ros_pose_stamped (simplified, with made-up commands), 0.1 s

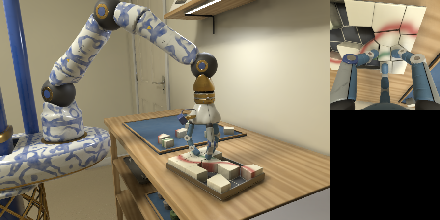R 436 -364 49, 0 -2 -100, 28 96 -2, 33, tips 0 -25 147, 21 12 146, -21 12 146. Base. Camera 64 -911 310, 40 89 -19, 91 -42 -4
pose: {position: {x: 0.4357, y: -0.3640, z: 0.0488}, orientation: {x: 0.140, y: 0.990, z: -0.008, w: 0.000}}
gripper: {position: 0.0330}
thumb: {thumb_x: 0.0000, thumb_y: -0.0250, thumb_z: 0.1466}
index: {index_x: 0.0212, index_y: 0.0119, index_z: 0.1463}
middle: {middle_x: -0.0210, middle_y: 0.0119, middle_z: 0.1463}
base: {forward: 0.0000, left: 0.0000, turn_left: 0.000}

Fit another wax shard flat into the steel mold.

pose: {position: {x: 0.4357, y: -0.3640, z: 0.0521}, orientation: {x: 0.140, y: 0.990, z: -0.008, w: 0.000}}
gripper: {position: 0.0336}
thumb: {thumb_x: 0.0000, thumb_y: -0.0244, thumb_z: 0.1465}
index: {index_x: 0.0219, index_y: 0.0121, index_z: 0.1463}
middle: {middle_x: -0.0214, middle_y: 0.0120, middle_z: 0.1463}
base: {forward: 0.0000, left: 0.0002, turn_left: 0.000}
